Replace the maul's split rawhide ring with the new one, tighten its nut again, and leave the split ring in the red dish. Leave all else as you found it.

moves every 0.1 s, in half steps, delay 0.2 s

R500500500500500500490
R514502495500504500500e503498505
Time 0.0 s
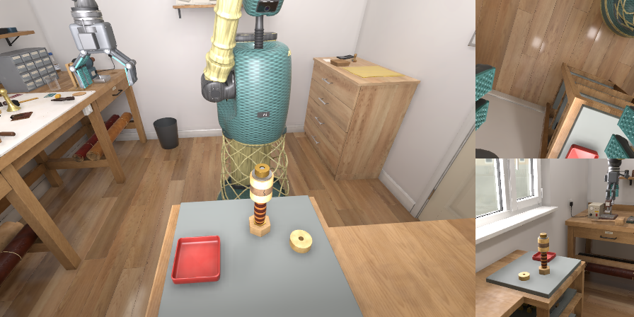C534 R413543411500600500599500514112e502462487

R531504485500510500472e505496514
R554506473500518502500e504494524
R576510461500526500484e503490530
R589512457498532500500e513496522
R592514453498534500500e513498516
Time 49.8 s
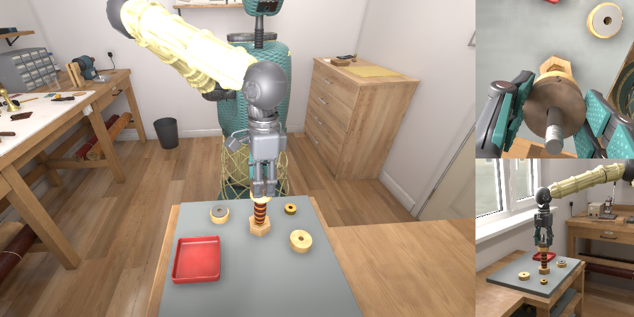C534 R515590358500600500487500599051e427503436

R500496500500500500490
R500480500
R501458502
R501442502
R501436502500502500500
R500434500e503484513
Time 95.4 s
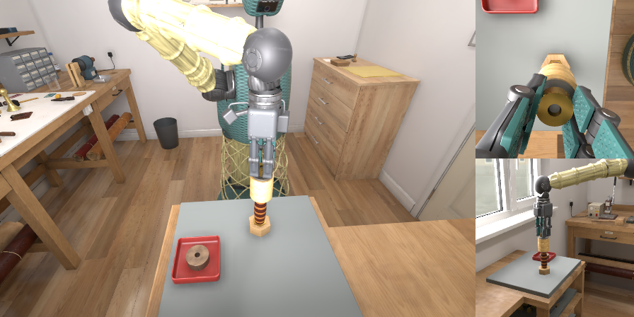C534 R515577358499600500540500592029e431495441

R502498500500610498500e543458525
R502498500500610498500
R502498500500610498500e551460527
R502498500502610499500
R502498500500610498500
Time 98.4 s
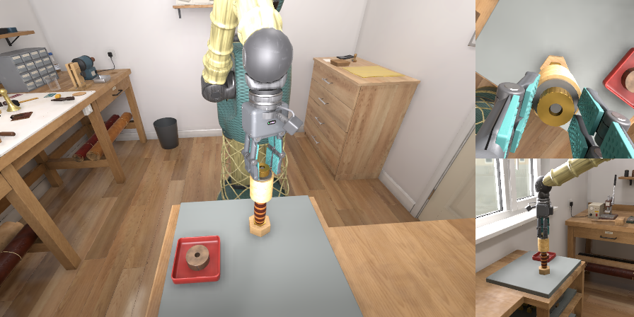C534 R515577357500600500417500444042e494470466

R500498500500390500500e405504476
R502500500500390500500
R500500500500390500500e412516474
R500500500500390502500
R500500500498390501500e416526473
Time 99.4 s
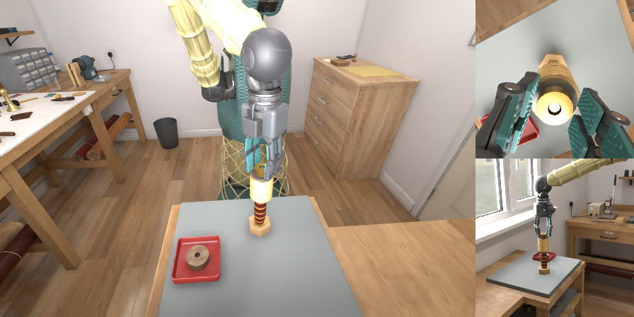C534 R515577357500600500590500456042e449480451

R500502500500390500500e441544471
R502500500500390500500
R500500500498390501500e449546473
R500502500498390501500
R500502500500390502500
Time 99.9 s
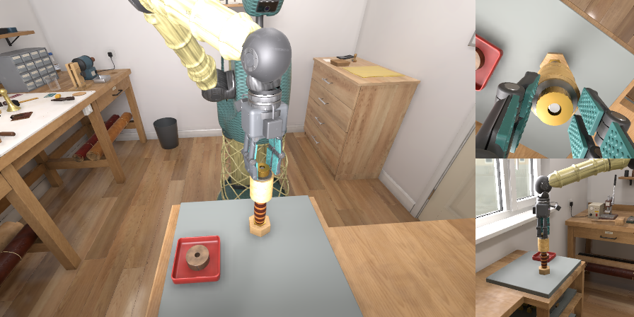C534 R515577358500600500584500555042e434492443

R502500500500390502500e465544475
R501500502500390502500
R500500502500388502500e469544478
R502500500500390502500
R502502500500390500500e476542480
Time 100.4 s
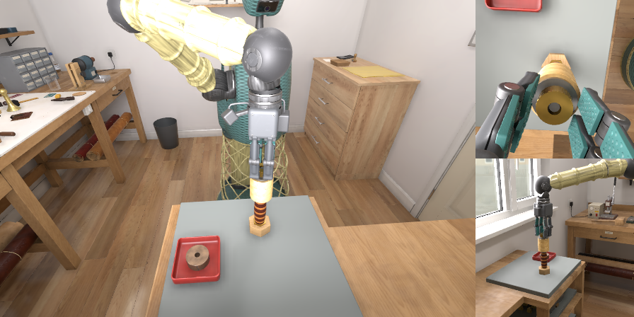C534 R515577358499600500495500600042e425503437

R502500500500392500500
R498500500498394501500e482536483
R500500500498394501500
R502500500500394502500e486538482
R500500500500394502500
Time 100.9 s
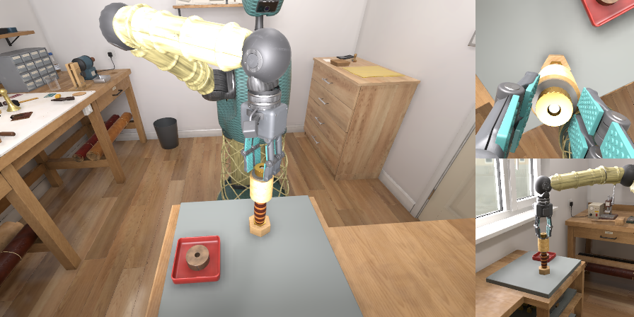C534 R515577358500600500412500548042e420513432

R500502500500394502500e489534485
R502500500500394502500
R502500500500396502500e491530485
R502500500500422500500
R500502500500464500500
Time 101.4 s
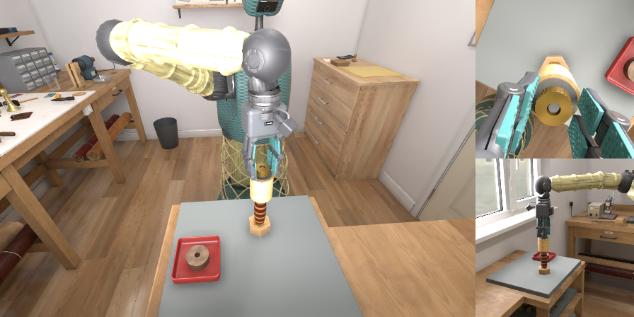C534 R516577358499600500418500443042e417522428

R500500500
R502498500500500500460
R502498500500502500460
R500500500500502500462
hold
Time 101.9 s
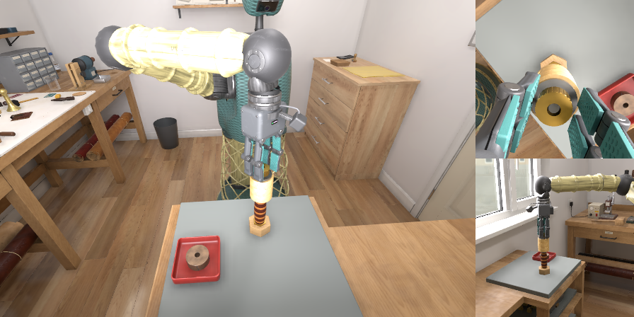C534 R516577358500600500428500431031e417523427

hold
R500500500500528500500
R500500500500570500500e504484507
R500500502500598500500
R501500502500604498500
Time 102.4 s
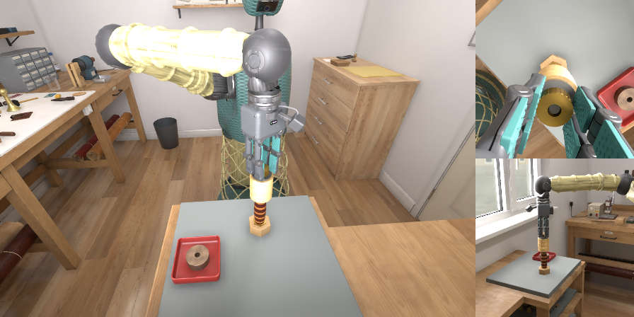C534 R516577357500600500413500451031e417521428

R501500502500604498500e509472513
R502500500500606498500
R502500500501606496500
R502500500501606496500e511470515
R502500500500606498500
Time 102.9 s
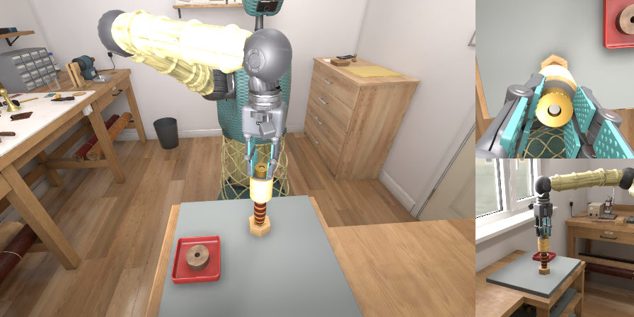C534 R516577358499600500411499546031e421512432

R502500500500608498500e516466518
R502500500500610498500
R502500500500612498500e519462521
R502500500500612498500
R500498500500610498500
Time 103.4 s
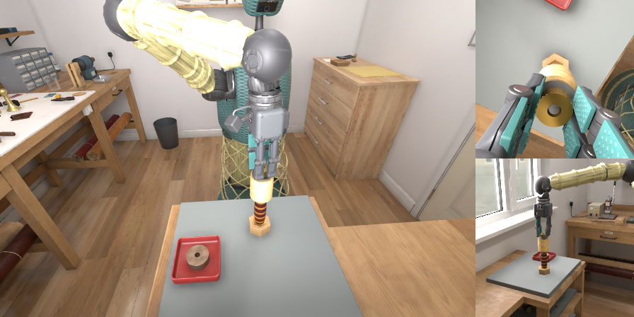C534 R515577358499600500493500600031e426503437

R502498500500610498500e530460522
R502498500500610498500
R502498500500612498500
R502498500500612498500e543458525
R502498500500610498500
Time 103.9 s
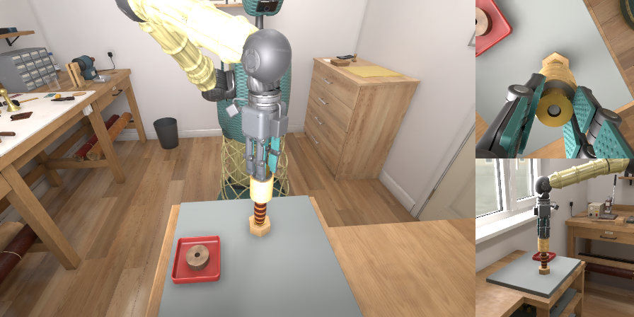C534 R515578358499600500583501556031e435490444

R500498500501610496500
R502498500501610496500e555462528
R502498500500610498500
R502498500500610498500e563464528
R500498500500610498500
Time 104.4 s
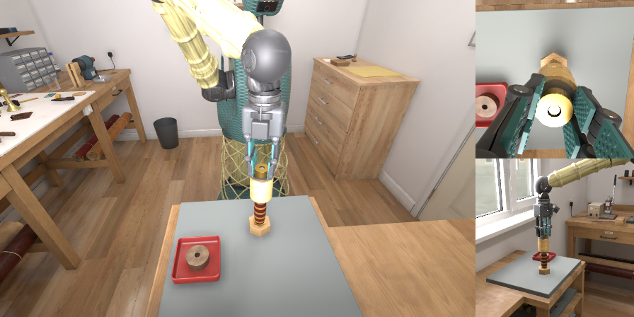C534 R515578358500600500590500456031e450480452

R500498500500610498500e573470529
R500498500500612500500
R500498500502610500500e582476527
R500498500502612500500
R500498500502612500500e586486526
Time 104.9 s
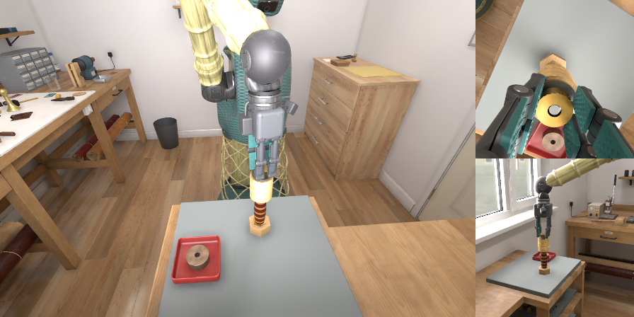C534 R515578357500600500508500400031e470472459

R500498502500612500500
R500498500500612500500
R500500500500614500500e594502522
R500500500500600500500
R500500500500560500500
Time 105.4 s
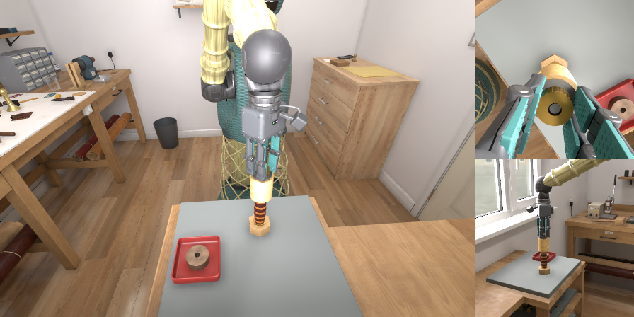C534 R515577357500600500419500442031e493470465

R499500504500522500500
hold
hold
R502500500
hold
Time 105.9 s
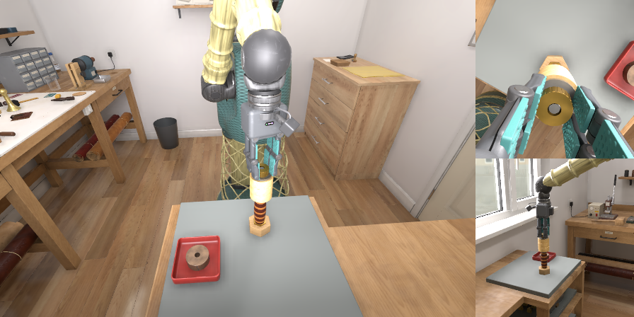C534 R515577357500600500406500466030e500471467

hold
R502502500
hold
hold
R500502500500500500518
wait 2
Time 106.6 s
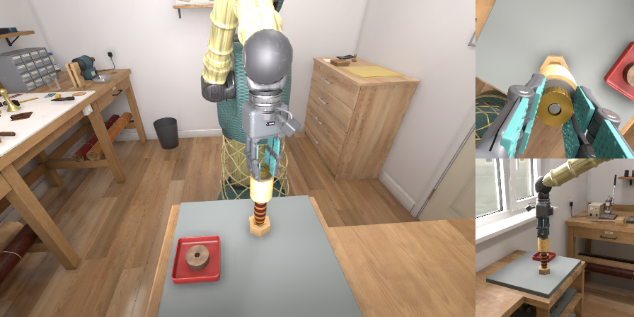C534 R515577357500600500406500466033e500471467

hold
hold
R502486500
R500470500500498500522
R500446502500492500500
R499428504500482500540e475484518
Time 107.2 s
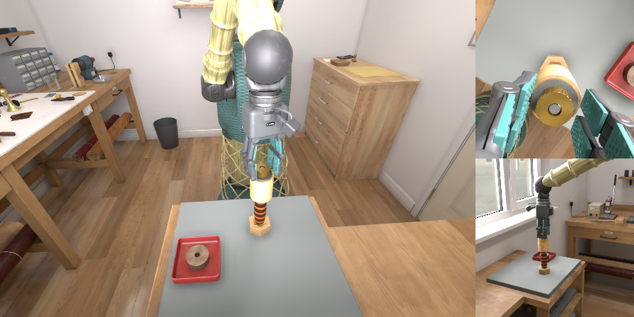C534 R515576357500600500406500466048e500470468

R496418516500474500540e466476529
R493416527500472500540e465472541
R491426543500472500540e465470549
R489442553500472500540e466470553
R488458547502478500500e472474546
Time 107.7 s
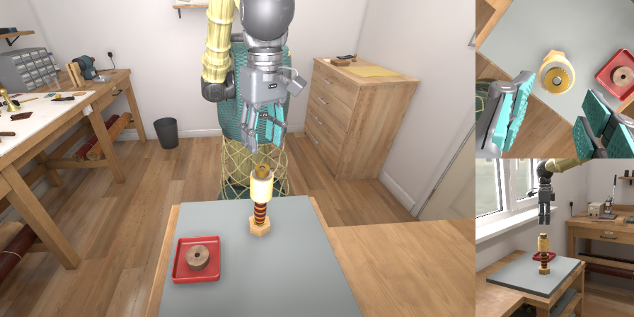C534 R514556361500600499415500448071e492464477

R491472535502486500500e480484532
R498486518502492500500e487492517
R500496508
hold
R500502500500500500500
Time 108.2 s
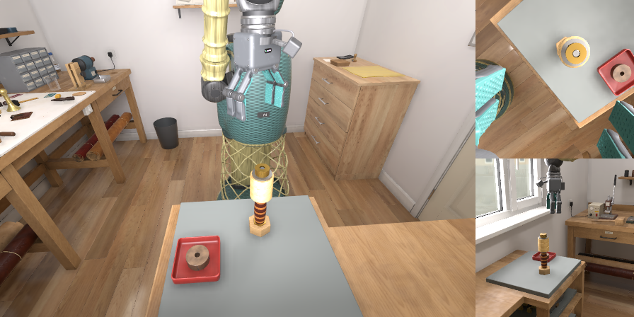C534 R512547371500600500424500435100e487460485

hold
hold
hold
hold
hold
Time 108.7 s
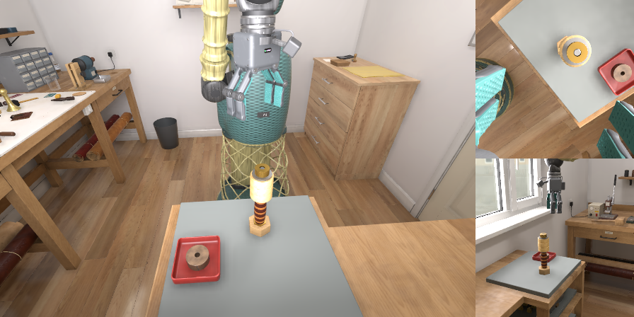C534 R511548371500600500424500435100e487460485

hold
hold
hold
hold
hold
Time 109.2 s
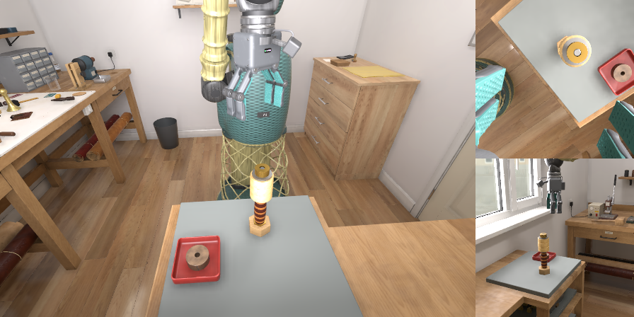C534 R511548371500600500424500435100e487460485

done
